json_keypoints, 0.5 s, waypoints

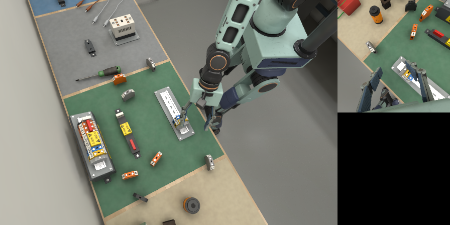R 349 359 99, 10 38 -92, 97 -23 1, 80. Base. Camera 533 599 803, -12 -38 -92, -99 9 9
{"arm": {"points": [337.5, 313.4, 209.6, 300.5, 370.4, 98.9, 397.5, 347.5, 99.6]}, "base": [0.0, 0.0, 0.000]}

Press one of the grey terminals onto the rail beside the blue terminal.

{"arm": {"points": [256.3, 359.7, 191.9, 269.4, 443.6, 93.5, 340.6, 373.7, 94.0]}}
